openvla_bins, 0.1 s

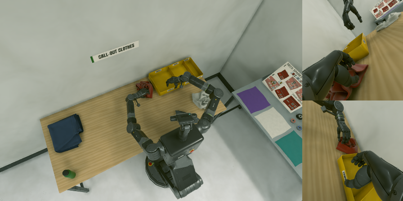R 200 -137 1844, -4 47 88, -95 -29 11, 60, tips 15 10 125, 21 85 125, 4 84 126, -13 85 122, -26 83 111. L -45 -55 1937, 39 12 91, -69 69 20, 36, tips 15 -21 124, 21 -72 125, 4 -72 125, -13 -73 122, -27 -75 109. Base. Camera 1736, 4 -47 -88

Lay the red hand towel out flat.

128 128 128 128 128 128 159 128 128 128 128 128 128 128 128 128 128 128 128 128 128 128 130 128 131 128 128 128 96 128 128 128 128 128 128 128 128 128 128 128 128 128 128 128 128 128 128
